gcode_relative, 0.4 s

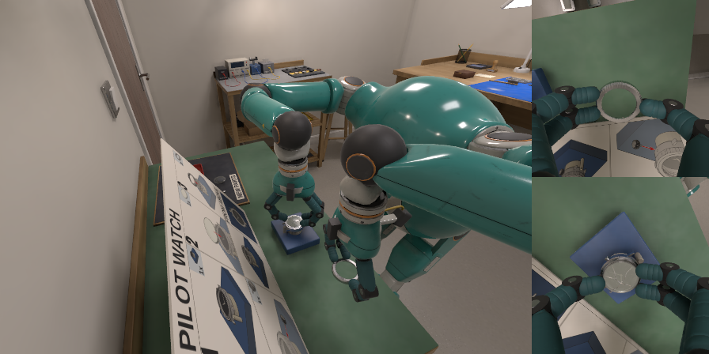R 432 67 49, -2 2 -100, -83 56 3, 30, tips 0 -24 129, 12 23 131, -12 23 131. L 423 251 92, 0 0 -100, 20 98 0, 39, tips 0 28 129, 12 -28 130, -12 -28 131. Base. Camera 622 446 479, -26 -78 -57, -93 35 -5

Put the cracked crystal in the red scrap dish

T1 G91 G1 X-0.1 Y-0.2 Z2.6 A0.0 B0.0 C0.0 S15.4
T2 G91 G1 X0.0 Y0.0 Z0.0 A0.0 B0.0 C0.0 S25.0
